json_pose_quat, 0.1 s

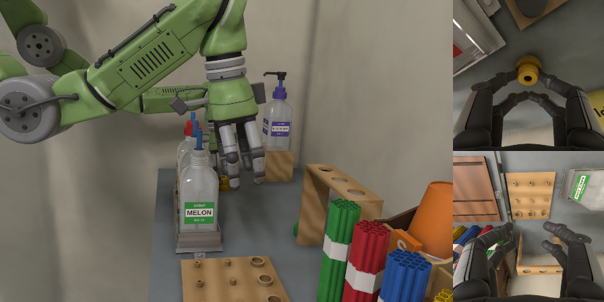R 460 -352 977, 20 -4 -98, 22 98 0, 49, tips 19 -32 147, 18 32 147, -18 32 146, -18 -32 147. L 635 99 791, 19 -18 -97, 68 73 0, 29, tips 18 21 146, 18 -24 147, -18 -6 141, -18 6 141. Base. Camera 231 -826 1156, 38 89 -27, 92 -38 5
{"right": {"position": [0.460, -0.352, 0.977], "rotation": [0.104, 0.110, 0.988, -0.010], "gripper": 0.049, "thumb": [0.019, -0.032, 0.147], "index": [0.018, 0.032, 0.147], "middle": [-0.018, 0.032, 0.146], "ring": [-0.018, -0.032, 0.147]}, "left": {"position": [0.635, 0.099, 0.791], "rotation": [0.121, 0.362, 0.923, -0.047], "gripper": 0.029, "thumb": [0.018, 0.021, 0.146], "index": [0.018, -0.024, 0.147], "middle": [-0.018, -0.006, 0.141], "ring": [-0.018, 0.006, 0.141]}, "base": [0.000, 0.000, 0.000]}

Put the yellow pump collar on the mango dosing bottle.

{"left": {"position": [0.635, 0.098, 0.796], "gripper": 0.014, "thumb": [0.018, 0.004, 0.140], "index": [0.018, 0.004, 0.136], "middle": [-0.018, 0.002, 0.137], "ring": [-0.018, -0.002, 0.137]}}
